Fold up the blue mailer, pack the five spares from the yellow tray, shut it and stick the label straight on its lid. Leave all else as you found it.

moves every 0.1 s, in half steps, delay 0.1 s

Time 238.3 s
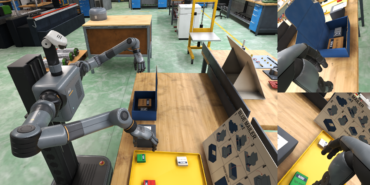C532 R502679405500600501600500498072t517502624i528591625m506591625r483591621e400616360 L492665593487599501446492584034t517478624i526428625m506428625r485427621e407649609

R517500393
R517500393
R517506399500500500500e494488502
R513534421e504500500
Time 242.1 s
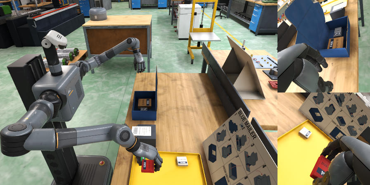C532 R504679389500600500600500496051t517512623i526579625m506579624r485579621e396614359 L492665593487599501446492584034t517478624i526428625m506428625r485427621e407649609

R485502607e534506504
R485502607e538504505
R483500607e546512507
R483502607e553520510
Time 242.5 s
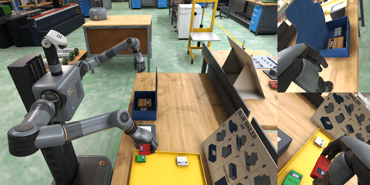C532 R501679412500600500600500496051t517512623i526579625m506579624r485579621e404616360 L492665593487599501446492584034t517478624i526428625m506428625r485427621e407649609

R483502607e559520514
R485500607502502500500
R483502607
R483502607
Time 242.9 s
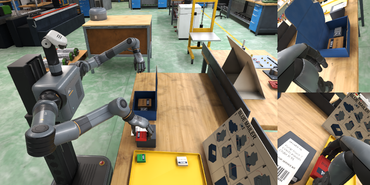C532 R497679435500600500600500495051t517512623i526579625m506579624r485579621e418621365 L492665593487599501446492584034t517478624i526428625m506428625r485427621e407649609

R485500607
R487500607e583518554
R493500608e584514568
R499500608e581518576
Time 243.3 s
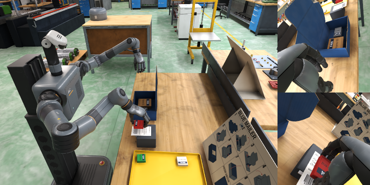C532 R494680458500600500600500495051t517512623i526579625m506579624r485579621e436626376 L492665593487599501446492584034t517478624i526428625m506428625r485427621e407649609

R505502609e576516585
R513500607e568510589
R517500605e560508594
R521498606e552504598
